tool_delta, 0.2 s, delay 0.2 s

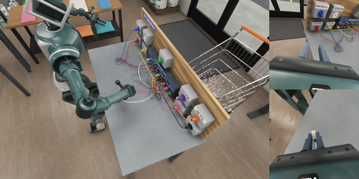R -127 915 586, -50 80 32, 54 0 84, 14. L -276 775 1292, 88 46 -8, -9 1 -100, 32. Base. Camera 1824, 0 82 58, 100 -1 0

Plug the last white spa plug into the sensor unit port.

R567553444475473543486 L500500500 B500500500
